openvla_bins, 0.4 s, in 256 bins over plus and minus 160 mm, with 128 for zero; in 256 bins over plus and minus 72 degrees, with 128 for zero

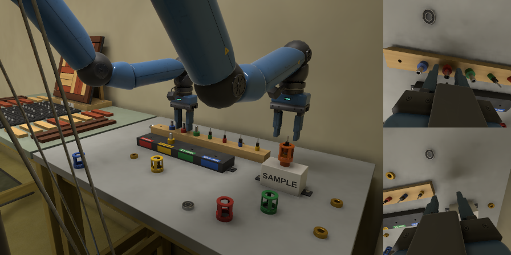R 276 19 784, 0 96 30, 79 18 -59, 46. L -29 -5 1025, 0 95 30, 79 18 -59, 42. Base. Camera 1203, 0 -95 -30

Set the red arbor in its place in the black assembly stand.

128 128 128 128 128 128 126 129 134 130 128 128 128 113 128 128 128
